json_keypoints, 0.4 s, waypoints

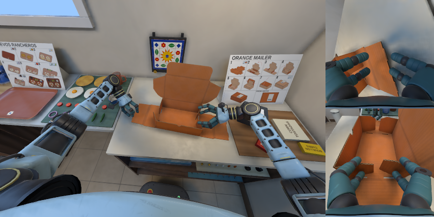R 498 -151 60, 9 86 -50, 100 -6 7, 81, tips 20 -47 131, 19 50 131, -19 38 132, -19 -45 131. L 479 234 24, -37 -53 -76, 37 67 -64, 40, tips 19 28 112, 19 -28 112, -19 -28 112, -19 28 112. Base. Head 8 52. Camera 124 13 578, 61 8 -79, 14 -99 0
{"right": {"points": [487.7, -254.3, 119.5, 447.5, -148.0, 55.9, 548.5, -153.8, 63.2], "thumb": [20.0, -47.1, 131.4], "index": [18.6, 50.5, 131.3], "middle": [-18.6, 38.2, 131.6], "ring": [-18.6, -44.9, 131.3]}, "left": {"points": [523.8, 297.2, 115.3, 490.2, 253.8, 4.5, 468.1, 213.7, 43.1], "thumb": [18.6, 28.1, 112.3], "index": [18.6, -28.0, 112.2], "middle": [-18.6, -27.9, 112.2], "ring": [-18.6, 28.1, 112.4]}, "base": [0.0, 0.0, 0.000], "head": [0.140, 0.907]}

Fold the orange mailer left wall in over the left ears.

{"right": {"points": [488.2, -254.8, 109.8, 446.9, -148.2, 46.6, 549.8, -154.5, 53.1], "thumb": [18.1, -49.3, 131.8], "index": [18.6, 49.1, 130.9], "middle": [-18.6, 49.4, 131.4], "ring": [-18.6, -49.2, 131.8]}, "left": {"points": [524.4, 295.5, 116.6, 490.5, 252.3, 5.8, 468.6, 212.2, 44.2], "thumb": [18.6, 28.2, 111.9], "index": [18.6, -28.7, 112.3], "middle": [-18.6, -28.6, 112.3], "ring": [-18.6, 28.4, 112.1]}, "base": [0.0, -0.1, 0.000], "head": [0.137, 0.908]}
